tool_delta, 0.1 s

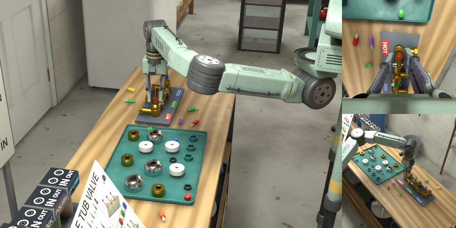R -48 774 1582, 0 100 -2, -99 0 12, 25. Camera 869, 1 47 88, 100 -1 0

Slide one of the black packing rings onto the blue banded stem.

R500500489500500500511
